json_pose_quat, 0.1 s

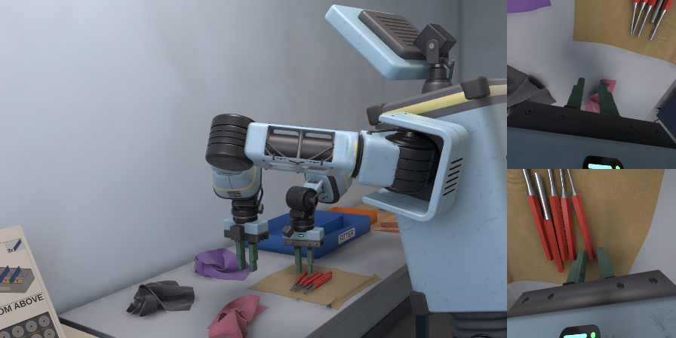R 445 -41 21, 0 0 -100, 97 26 0, 21. L 471 189 94, 1 -1 -100, -100 1 -1, 26. Base. Camera -379 1241 534, 61 -78 -14, -79 -61 -5
{"right": {"position": [0.445, -0.041, 0.021], "rotation": [0.001, 0.609, 0.793, -0.003], "gripper": 0.021}, "left": {"position": [0.471, 0.189, 0.094], "rotation": [0.000, -0.704, 0.710, -0.004], "gripper": 0.026}, "base": [0.000, 0.000, 0.000]}

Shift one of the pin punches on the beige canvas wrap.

{"right": {"position": [0.445, -0.041, 0.016], "rotation": [0.001, 0.609, 0.793, -0.002]}}
